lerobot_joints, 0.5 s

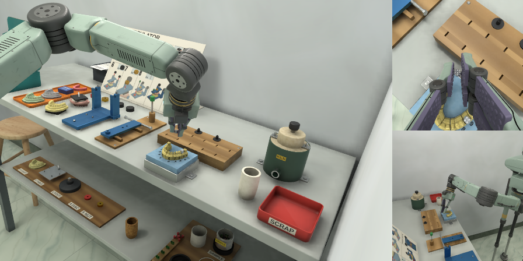R joints -1 114 91 105 96 103 -124, 638 -335 100, 54 22 -82, 38 -92 1, 9. Torso joints 615. Base. Camera -88 -561 461, 88 20 -43, 27 -96 10
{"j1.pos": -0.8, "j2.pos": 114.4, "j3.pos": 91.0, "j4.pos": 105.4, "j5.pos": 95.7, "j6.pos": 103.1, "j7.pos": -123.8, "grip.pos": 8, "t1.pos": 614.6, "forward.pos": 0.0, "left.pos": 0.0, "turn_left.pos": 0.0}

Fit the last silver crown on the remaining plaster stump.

{"j1.pos": -0.8, "j2.pos": 114.2, "j3.pos": 90.5, "j4.pos": 111.9, "j5.pos": 93.6, "j6.pos": 104.3, "j7.pos": -130.7, "grip.pos": 5, "t1.pos": 614.6, "forward.pos": -0.1, "left.pos": 0.3, "turn_left.pos": 0.0}
